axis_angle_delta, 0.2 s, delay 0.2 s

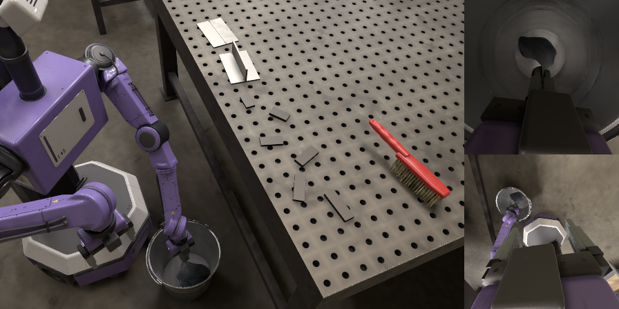R 440 -265 782, -1 0 -100, -42 -91 0, 94. L 474 -11 194, 18 -11 -98, -53 -85 0, 8. Camera 814 -529 1683, -19 57 -80, 92 38 5

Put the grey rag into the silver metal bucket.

right position: 0.0 0.0 0.0
left position: 0.0 0.0 0.0; rotation: -0.41 -0.16 -0.90 0.1; gripper: 6.0
